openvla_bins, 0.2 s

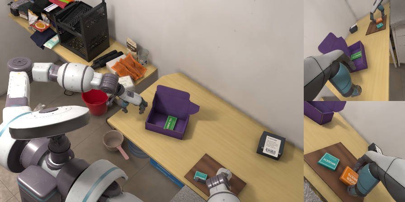R 340 427 1667, 7 68 73, 50 -66 56, 50, tips 22 21 153, 30 92 154, 6 92 155. L -101 53 1849, -3 55 83, -100 0 -3, 60, tips 22 -17 153, 30 -98 154, 6 -98 154. Base. Camera 2486, 3 -63 -77

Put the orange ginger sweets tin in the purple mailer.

127 110 113 128 125 124 76 128 128 128 128 128 128 128 128 128 128 128 128 128 128 128 129 128 128 128 128 128 128 128 128 128 128 128 128
